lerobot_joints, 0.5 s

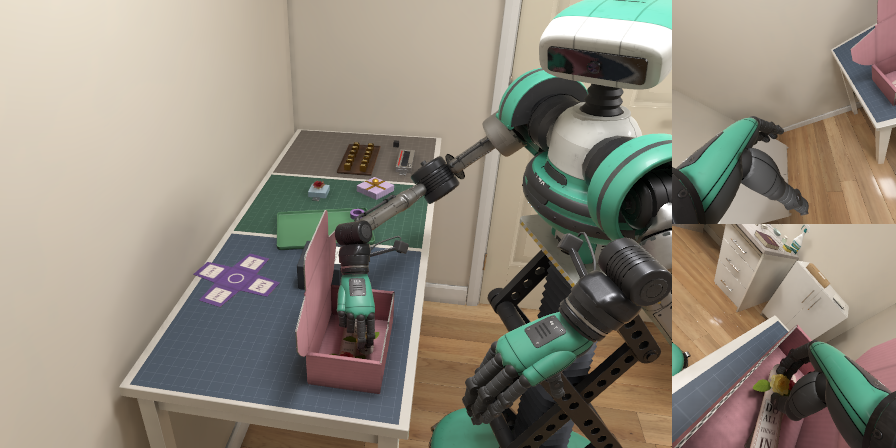R joints 46 17 -56 78 70 -65 -45, 475 48 54, 1 2 -100, 9 100 3, 26, tips 15 26 124, 24 67 125, 6 66 125, -10 43 56, -22 41 51. L joints -1 51 46 119 64 -103 0, 359 476 316, 0 0 -100, -100 0 0, 96, tips 15 12 123, 21 -106 124, 4 -106 125, -13 -107 122, -28 -104 102. Torso joints 353. Base. Camera 652 959 888, -11 -85 -51, -99 14 -2
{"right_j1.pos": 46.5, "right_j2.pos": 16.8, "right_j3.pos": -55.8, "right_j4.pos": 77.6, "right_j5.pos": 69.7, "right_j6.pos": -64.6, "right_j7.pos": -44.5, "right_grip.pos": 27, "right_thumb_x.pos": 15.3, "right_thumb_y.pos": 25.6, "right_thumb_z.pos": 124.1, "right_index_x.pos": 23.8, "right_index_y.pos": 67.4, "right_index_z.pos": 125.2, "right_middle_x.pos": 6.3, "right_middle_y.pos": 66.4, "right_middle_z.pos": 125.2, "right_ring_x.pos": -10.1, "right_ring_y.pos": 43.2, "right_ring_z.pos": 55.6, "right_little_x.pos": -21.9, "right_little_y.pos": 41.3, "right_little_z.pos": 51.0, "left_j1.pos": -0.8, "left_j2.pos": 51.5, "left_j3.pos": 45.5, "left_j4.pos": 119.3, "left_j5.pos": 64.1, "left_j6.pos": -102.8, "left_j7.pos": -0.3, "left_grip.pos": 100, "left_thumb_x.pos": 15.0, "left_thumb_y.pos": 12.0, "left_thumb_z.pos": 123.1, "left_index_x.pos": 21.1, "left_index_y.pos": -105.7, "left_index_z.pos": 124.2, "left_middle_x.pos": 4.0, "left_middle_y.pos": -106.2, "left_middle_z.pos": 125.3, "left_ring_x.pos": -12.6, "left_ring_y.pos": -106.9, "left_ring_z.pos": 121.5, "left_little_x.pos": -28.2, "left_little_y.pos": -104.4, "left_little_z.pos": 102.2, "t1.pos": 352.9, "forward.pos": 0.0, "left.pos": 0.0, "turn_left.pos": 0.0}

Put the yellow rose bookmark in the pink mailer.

{"right_j1.pos": 44.8, "right_j2.pos": 15.8, "right_j3.pos": -56.3, "right_j4.pos": 74.2, "right_j5.pos": 69.3, "right_j6.pos": -61.9, "right_j7.pos": -47.6, "right_grip.pos": 25, "right_thumb_x.pos": 15.2, "right_thumb_y.pos": 26.1, "right_thumb_z.pos": 124.1, "right_index_x.pos": 23.8, "right_index_y.pos": 67.4, "right_index_z.pos": 125.2, "right_middle_x.pos": 6.3, "right_middle_y.pos": 66.4, "right_middle_z.pos": 125.2, "right_ring_x.pos": -10.2, "right_ring_y.pos": 43.5, "right_ring_z.pos": 55.4, "right_little_x.pos": -21.1, "right_little_y.pos": 40.5, "right_little_z.pos": 51.6, "left_j1.pos": -0.8, "left_j2.pos": 51.5, "left_j3.pos": 45.5, "left_j4.pos": 119.3, "left_j5.pos": 64.1, "left_j6.pos": -102.8, "left_j7.pos": -0.3, "left_grip.pos": 100, "left_thumb_x.pos": 15.0, "left_thumb_y.pos": 12.0, "left_thumb_z.pos": 123.1, "left_index_x.pos": 21.1, "left_index_y.pos": -105.7, "left_index_z.pos": 124.2, "left_middle_x.pos": 4.0, "left_middle_y.pos": -106.2, "left_middle_z.pos": 125.3, "left_ring_x.pos": -12.6, "left_ring_y.pos": -106.9, "left_ring_z.pos": 121.5, "left_little_x.pos": -28.2, "left_little_y.pos": -104.4, "left_little_z.pos": 102.2, "t1.pos": 352.9, "forward.pos": -0.1, "left.pos": -0.1, "turn_left.pos": 0.0}
